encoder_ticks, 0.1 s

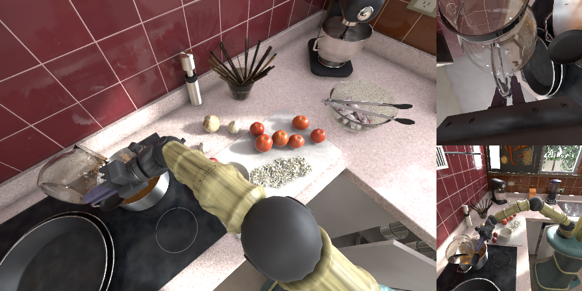R joints -15 51 -10 70 96 68 150, 715 319 1143, 23 94 -23, -1 -24 -97, 11. Torso joints 697. Camera 392 148 1602, 43 -29 -85, -64 -77 -6
1874,2632,1935,2841,3140,2817,3749,11,697

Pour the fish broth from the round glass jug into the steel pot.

1845,2602,1895,2850,3074,2777,3727,0,698
